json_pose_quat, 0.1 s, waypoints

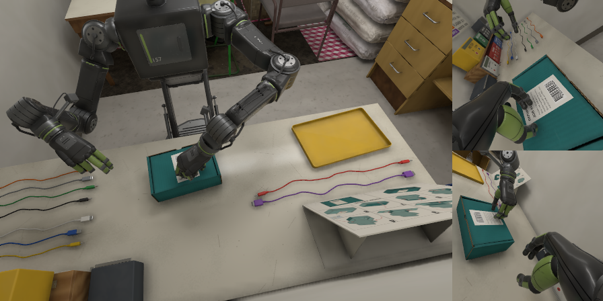R 487 -237 170, 17 17 -97, 67 71 24, 36, tips 14 21 125, 23 73 125, 7 72 125, -10 41 66, -21 40 59. L 516 25 89, 0 -1 -100, -16 99 -1, 35, tips 13 -21 124, 23 -71 125, 7 -71 125, -10 -40 66, -21 -39 59. Base. Camera 870 105 755, -52 5 -85, 17 98 -5
{"right": {"position": [0.487, -0.237, 0.170], "rotation": [0.047, 0.366, 0.923, 0.111], "gripper": 0.036, "thumb": [0.014, 0.021, 0.125], "index": [0.023, 0.073, 0.125], "middle": [0.007, 0.072, 0.125], "ring": [-0.010, 0.041, 0.066], "little": [-0.021, 0.040, 0.059]}, "left": {"position": [0.516, 0.025, 0.089], "rotation": [0.002, 0.081, -0.997, 0.005], "gripper": 0.035, "thumb": [0.013, -0.021, 0.124], "index": [0.023, -0.071, 0.125], "middle": [0.007, -0.071, 0.125], "ring": [-0.010, -0.040, 0.066], "little": [-0.021, -0.039, 0.059]}, "base": [0.000, 0.000, 0.000]}

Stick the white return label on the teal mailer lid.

{"right": {"position": [0.486, -0.237, 0.170], "thumb": [0.015, 0.021, 0.125], "index": [0.023, 0.072, 0.125]}, "left": {"position": [0.518, 0.027, 0.083], "rotation": [0.000, 0.083, -0.997, 0.001], "gripper": 0.036, "thumb": [0.014, -0.022, 0.124], "index": [0.023, -0.072, 0.126], "middle": [0.006, -0.073, 0.126]}}
